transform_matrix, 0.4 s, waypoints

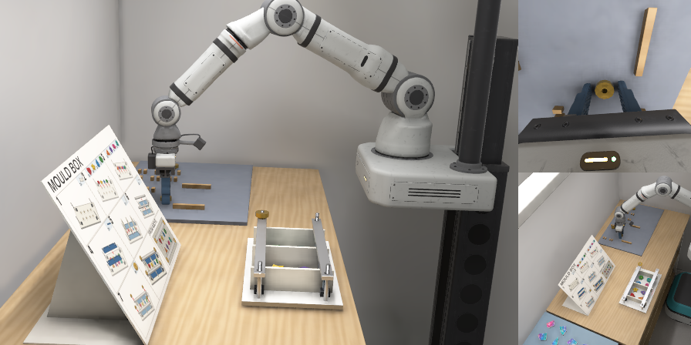R 682 129 24, 0 0 -100, -13 99 0, 42. Base. Camera 431 1721 537, 1 -96 -27, -100 -2 4
matrix: -0.992 -0.128 -0.001 0.682 -0.128 0.992 0.000 0.129 0.001 0.000 -1.000 0.024; gripper: 0.042
base: 0.000 0.000 0.000

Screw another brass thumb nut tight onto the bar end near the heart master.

matrix: -0.991 -0.133 0.001 0.682 -0.133 0.991 -0.004 0.130 -0.001 -0.004 -1.000 0.025; gripper: 0.000
